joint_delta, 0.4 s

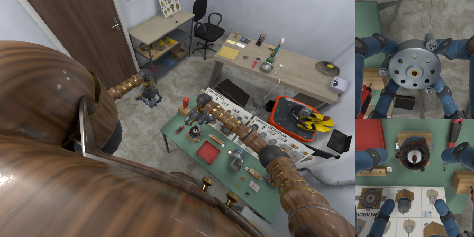R joints 9 44 -85 85 44 -90 38, 547 140 260, 0 0 -100, 82 58 0, 116, tips 0 -68 179, 67 0 179, 0 68 179, -67 0 179. L joints 88 51 -99 92 50 -84 -46, 544 555 247, 0 0 -100, -57 82 0, 75, tips 0 49 177, 48 -1 178, 0 -46 178, -46 5 176. Torso joints 732. Base. Camera 94 39 1138, 41 25 -88, 51 -86 0

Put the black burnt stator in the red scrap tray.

R493483496463484532484501t500500500i500500500m500500500r500500500 L500500500500500499500485t500487496i470501488m500527489r519490493
